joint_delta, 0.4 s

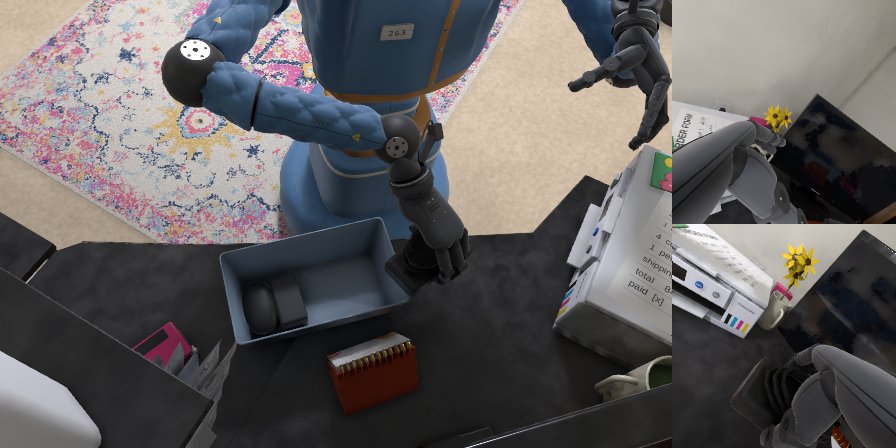R joints 112 41 -103 108 62 -54 53, 617 -119 163, 9 -1 -100, 90 43 8, 64, tips 17 5 124, 27 86 125, 6 86 124, -16 87 121. L joints 54 29 -14 140 37 -90 107, 544 145 358, 43 -84 -32, -88 -47 6, 96, tips 17 13 122, 29 -106 124, 6 -107 125, -18 -107 121. Torso joints 241. Camera 955 -405 1009, -44 15 -88, 26 96 3

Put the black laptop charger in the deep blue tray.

R520606481584446411625485t501527497i499486499m500491499r500497500 L503500500500501498501500 T499
